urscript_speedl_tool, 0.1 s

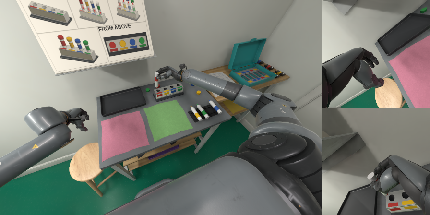R -21 427 603, -93 35 -10, -11 -1 99, 16, tips 17 29 123, 25 62 124, 6 61 124, -13 42 57. L -383 490 290, 0 100 0, 38 0 -92, 48, tips 17 -15 124, 26 -79 125, 6 -79 124, -13 -40 67. Base. Head -22 51. Camera 1410, 0 78 63, 100 0 0

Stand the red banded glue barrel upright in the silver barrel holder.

speedl(in_tool([-0.085, 0.009, 0.010, -0.03, -0.10, -0.07]), a=5) # right
rq_move(253) # right
set_thumb([0.000, 0.000, 0.000]) # right
set_index([0.000, 0.000, 0.000]) # right
set_middle([0.000, 0.000, 0.000]) # right
set_ring([0.000, 0.000, 0.000]) # right
speedl(in_tool([0.000, 0.000, 0.000, 0.00, 0.00, 0.00]), a=5) # left
rq_move(126) # left
set_thumb([0.000, 0.000, 0.000]) # left
set_index([0.000, 0.000, 0.000]) # left
set_middle([0.000, 0.000, 0.000]) # left
set_ring([0.000, 0.000, 0.000]) # left
set_base([0.000, 0.000, 0.00])
set_head([0.00, 0.00])
